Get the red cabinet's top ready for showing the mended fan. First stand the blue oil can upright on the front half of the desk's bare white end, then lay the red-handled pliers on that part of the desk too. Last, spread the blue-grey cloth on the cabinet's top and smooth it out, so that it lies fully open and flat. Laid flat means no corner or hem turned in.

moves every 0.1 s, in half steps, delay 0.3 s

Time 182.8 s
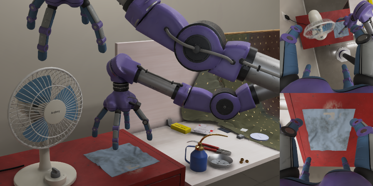C516 R488633578501600497402501518195t500392679i608500679m500608679r392500679 L452529497491591539538467586196t500610679i610500679m500390679r390500679

R562446566497500529500
R563444567496500531500
R558446561495500528500
R549454552496500524500
R538466540495500518500
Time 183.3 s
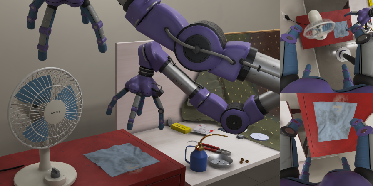C516 R501620593476597495404477519195t500392679i608500679m500608679r392500679 L452529497491591539538467586196t500610679i610500679m500390679r390500679

R527476528497500512500
R514488514498500506500
hold
hold
hold
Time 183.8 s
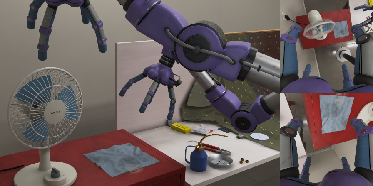C516 R511610603459591492410461520195t500392679i608500679m500608679r392500679 L452529498491591539538467586196t500610679i610500679m500390679r390500679

hold
hold
hold
hold
hold
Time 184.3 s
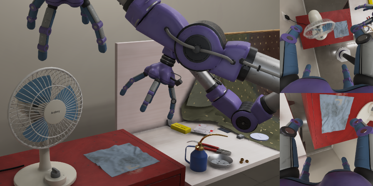C516 R511610603459591492410461519195t500392679i608500679m500608679r392500679 L452529497491592539538467586196t500610679i610500679m500390679r390500679

hold
hold
hold
hold
hold
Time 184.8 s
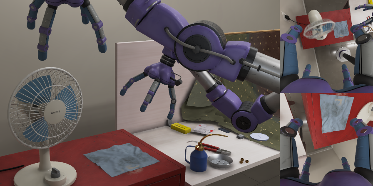C516 R511610603459591492410461519195t500392679i608500679m500608679r392500679 L452529498491592539538467586196t500610679i610500679m500390679r390500679

done
